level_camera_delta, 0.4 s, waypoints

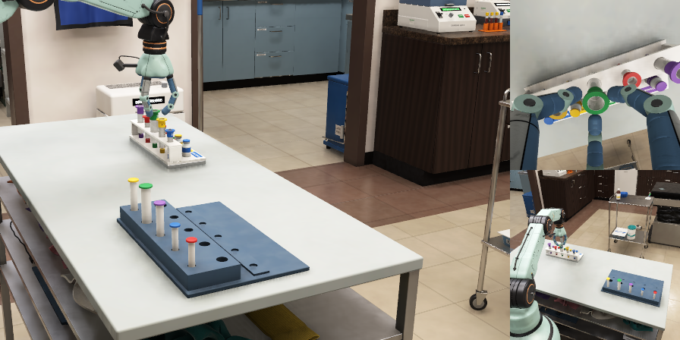R -254 419 1794, -3 100 3, 35 -2 94, 35, tips 0 -26 146, 22 13 146, -22 13 147. Base. Camera 540, 1 31 95, 100 -2 0

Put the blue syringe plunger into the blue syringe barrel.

R511448442500498500487t500505500i495498499m505497499 B500500500
